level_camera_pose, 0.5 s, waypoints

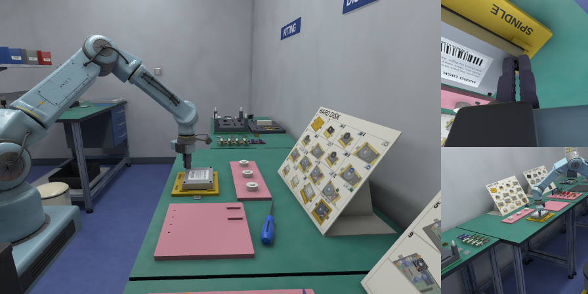R -125 348 927, 0 100 0, -71 0 70, 5. Base. Camera 1219, 0 29 96, 100 0 0
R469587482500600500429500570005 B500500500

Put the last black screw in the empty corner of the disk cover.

R469588481499600500460500592000
